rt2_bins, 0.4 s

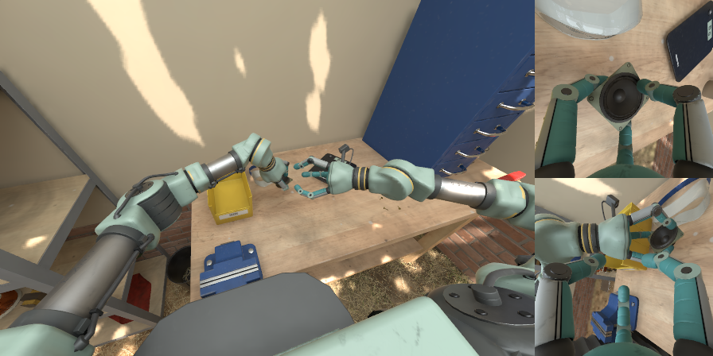R 458 -240 222, 66 66 -37, -25 -27 -93, 55, tips 0 -35 147, 31 18 146, -31 18 146. L 564 -221 108, 23 -46 -86, 50 -70 51, 40, tips 0 28 145, 27 -11 146, -25 -11 146. Camera 104 -27 601, 69 -20 -69, -28 -96 0

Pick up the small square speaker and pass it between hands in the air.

0 159 159 105 128 128 128 156 128 128 128 128 128 128 128 128 128 132 172 160 117 139 169 210 128 128 128 128 128 128 128 128 128
